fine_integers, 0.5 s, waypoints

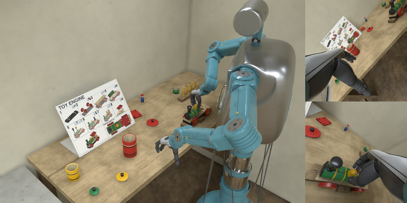R 320 -180 113, -2 0 -100, 76 -65 -2, 32, tips 15 23 124, 21 70 125, 4 70 126. L 285 375 176, 1 0 -100, -89 45 -1, 96, tips 15 12 123, 21 -106 124, 4 -106 125. Base. Camera -63 1315 1092, 35 -77 -53, -91 -41 -1
31974,-17997,11336,-28435,-13170,308,3186,1536,2320,12449,2119,6990,12548,417,7022,12556,28520,37547,17562,-16422,26738,-71,9600,1519,1200,12309,2117,-10567,12423,409,-10621,12529,0,0,0

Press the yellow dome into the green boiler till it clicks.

31930,-18013,10622,-28439,-13168,294,2874,1536,2626,12449,2117,6744,12547,418,6718,12558,28518,37550,17544,-16548,26672,-46,9600,1519,1200,12309,2117,-10567,12424,410,-10621,12529,-9,-9,3
